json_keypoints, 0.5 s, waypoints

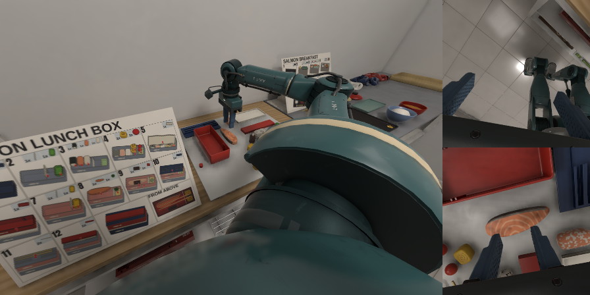R 386 -529 94, 1 1 -100, 90 -44 1, 40. L 273 330 223, 0 0 -100, 0 -100 0, 110. Base. Head -53 42. Camera 79 -67 444, 45 -59 -67, -80 -60 0
{"right": {"points": [384.7, -530.3, 213.9, 359.3, -515.7, 93.7, 413.2, -542.5, 94.1]}, "left": {"points": [272.5, 330.6, 343.3, 272.6, 265.4, 223.4, 272.5, 395.4, 223.3]}, "base": [0.0, 0.0, 0.000], "head": [-0.927, 0.733]}

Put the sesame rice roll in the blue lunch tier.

{"right": {"points": [285.4, -624.2, 201.1, 260.1, -610.5, 80.8, 314.1, -636.9, 81.4]}}
